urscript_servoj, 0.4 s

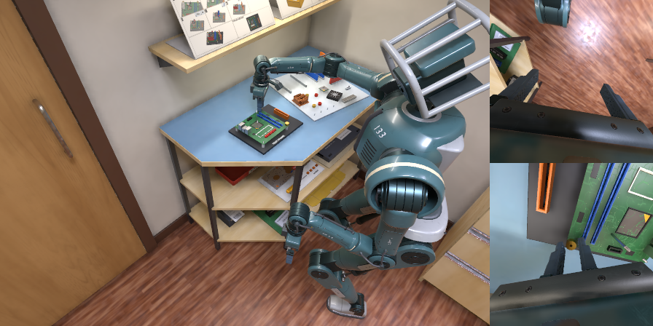R joints 80 42 -75 70 -100 95 -156, 568 -304 857, 0 0 -100, -4 100 0, 24. L joints -11 -2 1 126 -2 -115 -2, 290 229 670, 0 0 -100, 0 100 0, 110. Torso joints 303. Base. Camera 274 792 1697, 22 -65 -73, -95 -31 -2
servoj([1.4000, 0.7294, -1.3126, 1.2173, -1.7390, 1.6576, -2.7191]) # right
rq_move(199) # right
servoj([-0.1959, -0.0293, 0.0164, 2.1980, -0.0284, -2.0015, -0.0337]) # left
rq_move(0) # left
set_torso([0.303])
set_base([0.000, 0.000, 0.0000])

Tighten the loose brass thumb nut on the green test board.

servoj([1.3975, 0.7294, -1.3087, 1.2174, -1.7417, 1.6588, -2.6366]) # right
rq_move(234) # right
